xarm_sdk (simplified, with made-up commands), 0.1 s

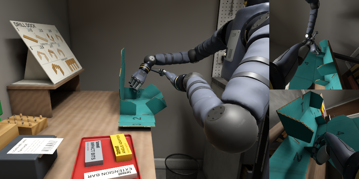R 551 -209 23, 51 9 -86, -9 99 6, 0, tips 17 39 106, 19 53 108, 7 45 63, -10 43 56, -22 41 51. L 378 -18 93, 67 -37 -65, 3 88 -47, 29, tips 56 -104 75, 26 -143 97, 4 -153 103, -18 -143 101, -40 -121 87. Base. Camera 333 835 339, 19 -94 -27, -98 -20 0
right.set_servo_cartesian([551.2, -209.5, 22.8, 176.2, 30.7, -177.0])
right.set_gripper_position(0)
right.move_thumb(17.3, 38.9, 105.6)
right.move_index(19.2, 52.6, 108.1)
right.move_middle(6.5, 44.6, 62.6)
right.move_ring(-10.0, 43.1, 56.0)
right.move_little(-21.8, 41.5, 51.2)
left.set_servo_cartesian([377.7, -18.0, 93.1, -144.1, 36.9, -158.5])
left.set_gripper_position(261)
left.move_thumb(56.4, -103.5, 74.7)
left.move_index(26.5, -143.1, 97.2)
left.move_middle(4.0, -152.7, 102.9)
left.move_ring(-17.7, -142.5, 100.7)
left.move_little(-40.0, -120.8, 87.0)
base.move(0.0, 0.0, 0.0)

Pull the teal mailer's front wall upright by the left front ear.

right.set_servo_cartesian([551.5, -210.8, 18.9, 176.4, 30.5, -176.9])
right.set_gripper_position(3)
right.move_thumb(22.4, 60.9, 90.4)
right.move_index(24.1, 30.9, 89.5)
right.move_middle(6.5, 44.6, 62.5)
right.move_ring(-10.1, 43.3, 55.8)
right.move_little(-21.3, 41.0, 51.5)
left.set_servo_cartesian([403.4, -16.9, 63.9, -144.1, 36.9, -157.5])
left.set_gripper_position(259)
left.move_thumb(55.7, -103.8, 74.6)
left.move_index(26.7, -142.7, 97.5)
left.move_middle(4.1, -153.4, 102.0)
left.move_ring(-17.7, -146.5, 95.7)
left.move_little(-39.6, -122.6, 84.7)
